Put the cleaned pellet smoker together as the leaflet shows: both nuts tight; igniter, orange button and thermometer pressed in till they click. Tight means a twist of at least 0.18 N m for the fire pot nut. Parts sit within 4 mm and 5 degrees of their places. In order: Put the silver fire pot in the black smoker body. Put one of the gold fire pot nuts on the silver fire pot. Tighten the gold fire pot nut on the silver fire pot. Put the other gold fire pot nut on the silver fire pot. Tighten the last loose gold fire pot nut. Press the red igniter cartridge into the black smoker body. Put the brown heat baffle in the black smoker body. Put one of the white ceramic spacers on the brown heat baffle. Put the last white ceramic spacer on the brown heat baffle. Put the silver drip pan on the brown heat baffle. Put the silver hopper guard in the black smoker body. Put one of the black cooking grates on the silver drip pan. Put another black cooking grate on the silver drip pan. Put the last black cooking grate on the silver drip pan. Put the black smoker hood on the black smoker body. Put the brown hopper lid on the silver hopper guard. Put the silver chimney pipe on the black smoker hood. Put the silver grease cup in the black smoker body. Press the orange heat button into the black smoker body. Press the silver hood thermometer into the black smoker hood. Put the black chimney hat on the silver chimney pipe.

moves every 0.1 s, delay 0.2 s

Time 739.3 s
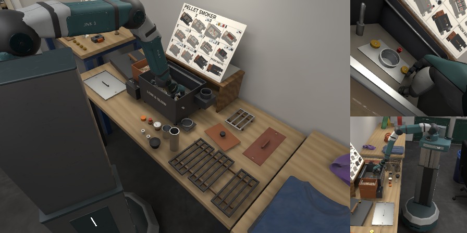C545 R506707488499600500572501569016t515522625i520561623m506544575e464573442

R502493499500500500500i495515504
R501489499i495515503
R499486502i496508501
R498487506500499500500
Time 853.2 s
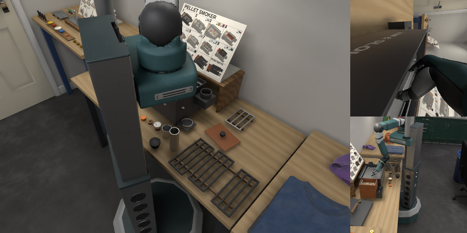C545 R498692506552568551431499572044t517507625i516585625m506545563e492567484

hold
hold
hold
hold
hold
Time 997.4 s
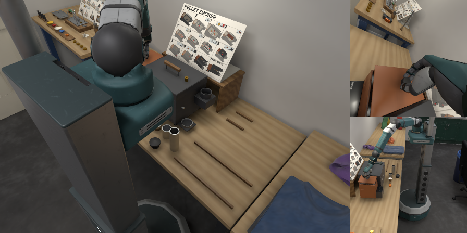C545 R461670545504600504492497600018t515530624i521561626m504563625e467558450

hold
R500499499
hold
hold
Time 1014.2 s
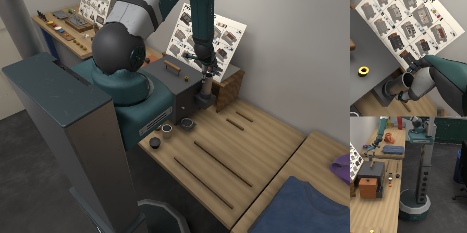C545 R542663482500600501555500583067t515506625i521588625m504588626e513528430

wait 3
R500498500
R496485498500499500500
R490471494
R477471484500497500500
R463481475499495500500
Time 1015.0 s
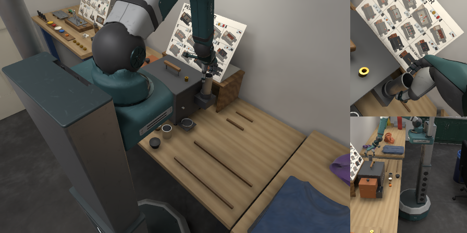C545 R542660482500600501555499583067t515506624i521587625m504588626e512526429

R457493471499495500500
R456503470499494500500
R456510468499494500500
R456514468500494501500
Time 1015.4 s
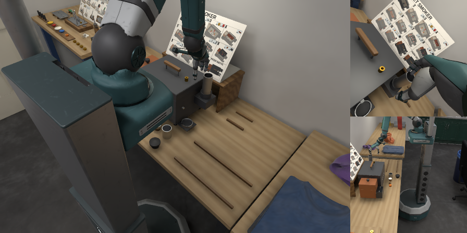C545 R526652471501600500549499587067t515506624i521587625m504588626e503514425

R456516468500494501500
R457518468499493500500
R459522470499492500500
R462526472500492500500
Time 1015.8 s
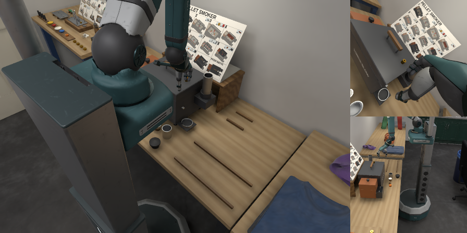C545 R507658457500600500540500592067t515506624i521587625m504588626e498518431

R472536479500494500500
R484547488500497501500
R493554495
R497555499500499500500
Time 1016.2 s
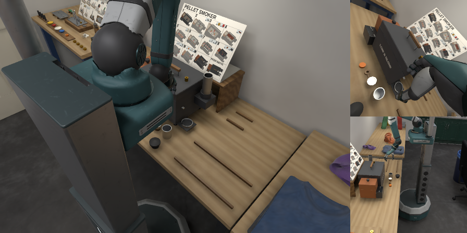C545 R493672446501600500531500595067t515506624i521587625m504588626e495538442

R499552500
R500548499500500500500
R500538499
R500527500
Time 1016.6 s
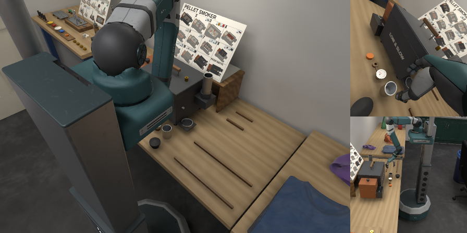C545 R492695445500600500530500595067t515506624i521587625m504588626e496563447

R501514500
R501505500
hold
hold
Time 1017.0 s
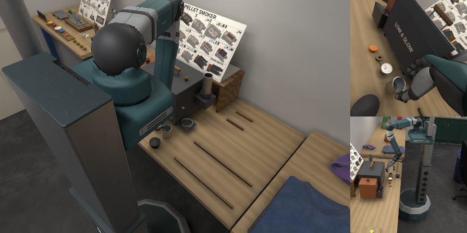C545 R492706445500600500530500595067t515506624i521587625m504588626e496570446

R500499500
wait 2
R500509500
R499518500
R499520501
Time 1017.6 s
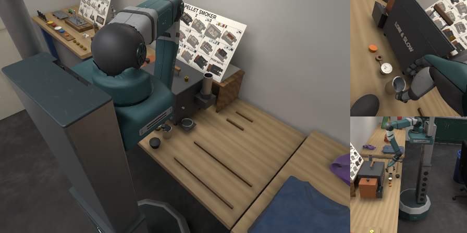C545 R492705445500600500530500595067t515506624i521587625m504588626e496570446

R500518501
R500516500
R500513500
R500507500
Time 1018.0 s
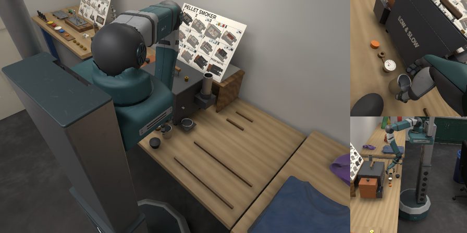C545 R492714446500600500530500595067t515506624i521587625m504588626e496578446

hold
hold
Rt500505500i500495500m500495500
hold
Ri500495500m500495500
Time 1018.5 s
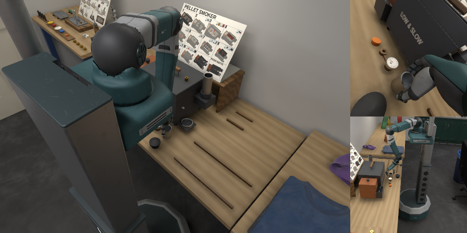C545 R492717446500600500530500595067t515506624i521587625m504588626e495581445

Rt500504500i500495500m500495500
Rt500504500i500495500m500495500
Rt500504500i500495500m500495500
Rt500504500i500495500m500494500
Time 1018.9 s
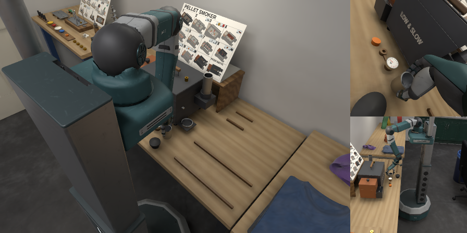C545 R492717446500600500530500595056t515511624i521582625m504582626e495581445

Rt500504500i500495500m500494500
Rt500504500i500495500m500494500
Ri500498500m500499500
Rt500511499i500495499m500498499
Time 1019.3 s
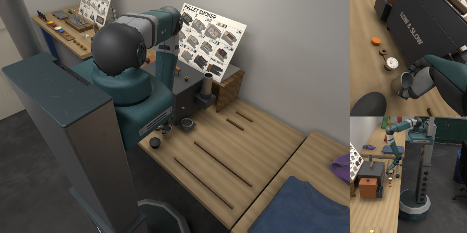C545 R492717446500600500530500595046t515515625i521576626m504575626e495581445

Rt501518497i500491498m500496498
Rt501519497i500489498m500494498
Rt501520496i499487498m500492498
Rm500491498
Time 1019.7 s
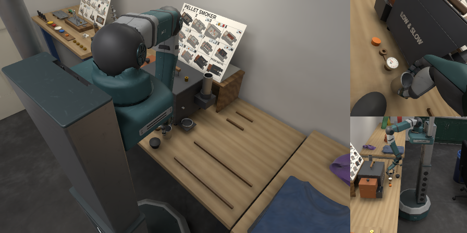C545 R492717446500600500530500595043t515517624i521575625m504575625e495581445

hold
R501498499500501500500m500492498
R505488494500503500500
R511478488500505500500
R519476487500508500500
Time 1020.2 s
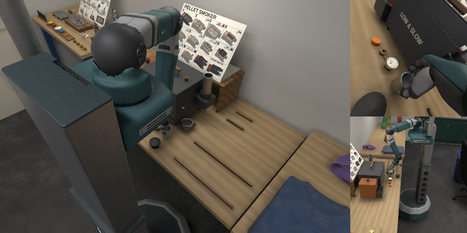C545 R492716445500600500531500595043t515517624i521574626m504575625e497579445

R526480490500510500500
R532485499500510500500
R535490509500509500500
R534495517500507500500
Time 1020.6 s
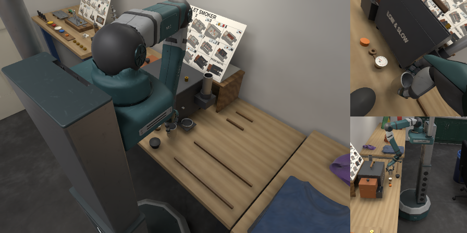C545 R499708441500600500541500591043t515517624i521574626m504575625e504573443

R530498522500504500500
R524499528
R517500531
R510501529500498500500
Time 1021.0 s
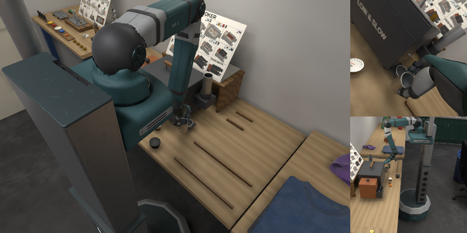C545 R513705447500600500550500586043t515517624i521574626m504575625e513567439

R505501524500497500500
R501500514
hold
hold
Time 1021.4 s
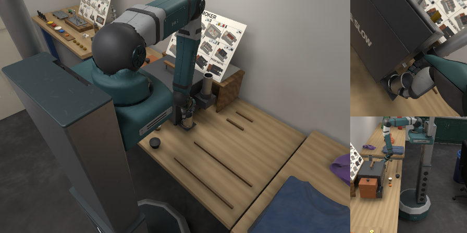C545 R518705460500600499549501587043t515517624i521574626m504575625e512565440

hold
hold
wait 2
R500501500
R500503501
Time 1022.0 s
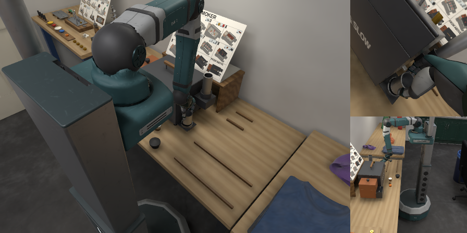C545 R518705461500600500548500588043t515517624i521574626m504575625e511565440

R500505501
R500505501
R500505500
R500505499
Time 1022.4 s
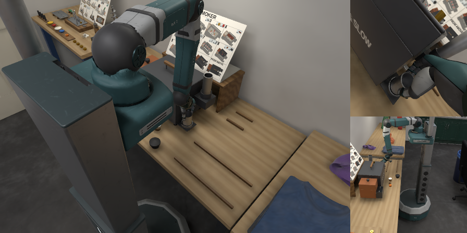C545 R518707461500600500548500588043t515517624i521574626m504575625e511567440

R500505499
R500505500
R500505500
R500505500
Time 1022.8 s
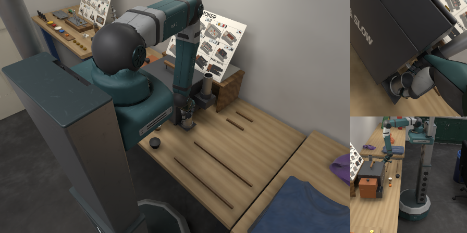C545 R518709461500600500548500588043t515517624i521574626m504575625e511568440

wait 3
Rt500512498i500492498m500495499
Rt500502500i500499500m500499500
Rt500498500i500502500m500502500
Rt500497500i500504500m500504500
Rt500493500i500509500m500508500
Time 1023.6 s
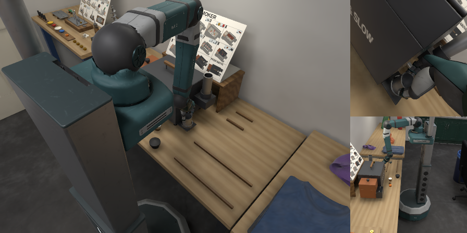C545 R518711461500600500548500588046t515515624i521575626m504575626e511570440

Ri500508500m500507500
Rt500497500i500505500
Ri500501500m500501500
Rt500502500i500499500
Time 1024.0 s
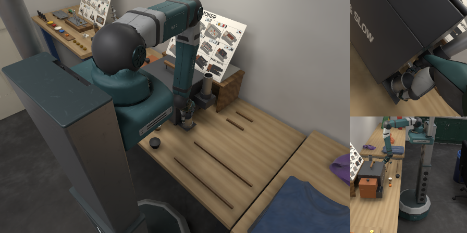C545 R518711461500600500548500588059t515509625i521583626m504583626e511570440

Rt500501500
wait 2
R501494498
R502481494500501500500
R500474484500502500500
R493478470
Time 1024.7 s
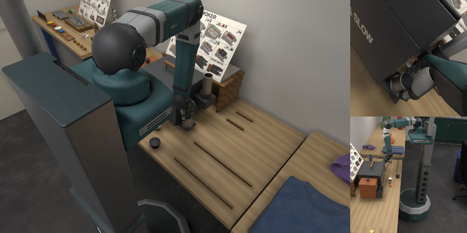C545 R518707460500600500549500587058t515510624i521583626m504583626e512567440

R482487462500499499500
R470494464499495499500
R461499470499491499500
R457501481499487498500
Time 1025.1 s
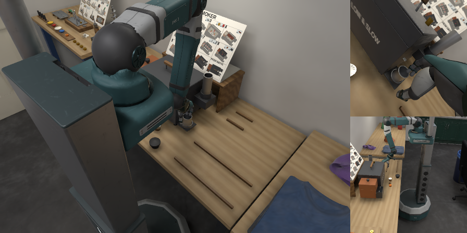C545 R511700446501600499547500588058t515510624i521583626m504583626e512563440

R458502492499484497500
R462503501499483497500
R465504507499483497500
R467504512500483497500
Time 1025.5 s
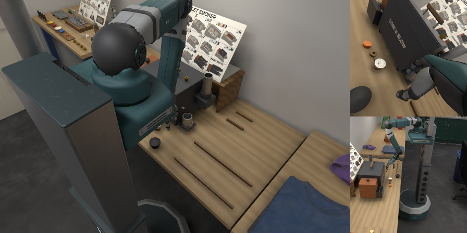C545 R496701441505600499529500596058t515510624i521583626m504583626e502566444

R468505515500483497500
R468505518500483496500
R468506522500483496500
R468507525501483496500
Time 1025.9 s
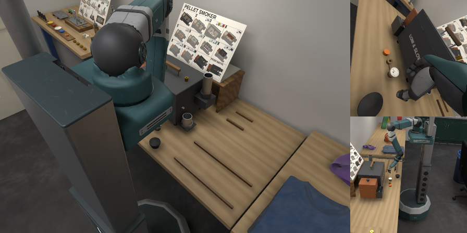C545 R482703447511599500503499600058t515510624i521583626m504583626e487568449

R468508529501483496500
R468510534501484496500
R470512537501485496500
R473512536501487496500
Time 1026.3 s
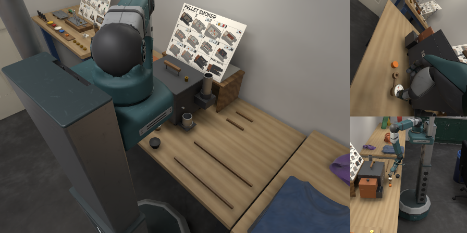C545 R468707461518598505475499597058t515510624i521583626m504583626e469569451

R477513530501490497500
R484514520501493498500
R491511511501496499500
R496506504
